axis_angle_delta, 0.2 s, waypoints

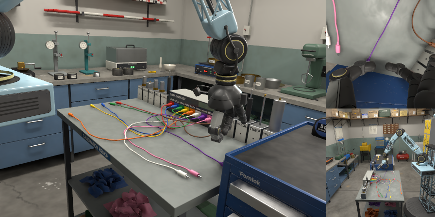R 592 -361 931, 11 -1 -99, 99 12 11, 23, tips 0 -25 158, 30 125 157, 0 22 160, -30 125 157. Base. Camera -106 -686 1242, 74 61 -29, 65 -76 6

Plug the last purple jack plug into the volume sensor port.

position: -2.3 -1.5 0.2; rotation: 0.05 0.11 -0.99 14.6; gripper: 2.3; thumb: 0.0 0.0 0.0; index: 0.0 0.0 0.0; middle: 0.0 0.0 0.0; ring: 0.0 0.0 0.0
base: 0.0 0.0 0.0
